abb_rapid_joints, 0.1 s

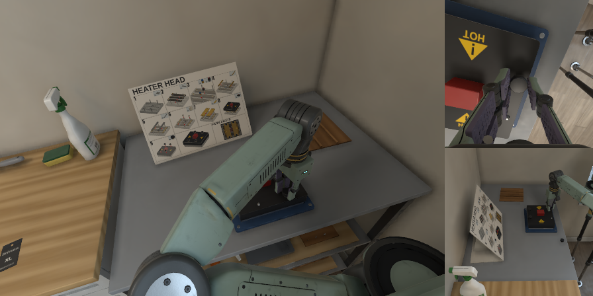R joints -82 112 62 134 55 93 -163, 514 29 941, 0 0 -100, -97 -25 0, 24. Torso joints 580. Base. Camera 211 235 1459, 71 -10 -69, -25 -96 -11
MoveAbsJ [-82.0,112.0,62.2,134.0,55.1,93.0,-163.1], vmax, fine, tool0;
g_MoveTo 24.2;
Set_torso [580.1];
Set_base [0.0,0.0,0.0];

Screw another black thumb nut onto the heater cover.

MoveAbsJ [-82.0,111.8,62.7,134.5,55.6,92.5,-163.2], vmax, fine, tool0;
g_MoveTo 19.2;
Set_base [0.1,0.0,0.0];
